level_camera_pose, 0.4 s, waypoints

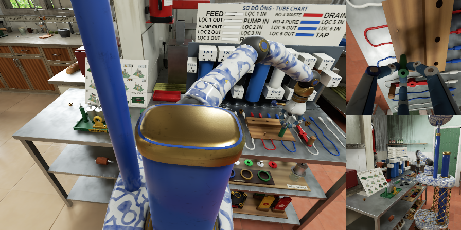R 565 565 678, 0 100 0, 72 0 69, 16, tips 0 -17 146, 14 8 146, -13 7 146. Base. Camera 649, 0 59 80, 100 0 0
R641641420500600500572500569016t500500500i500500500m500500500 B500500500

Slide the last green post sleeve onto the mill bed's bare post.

R638625420500600500568500574002t500510495i487492493m513492493
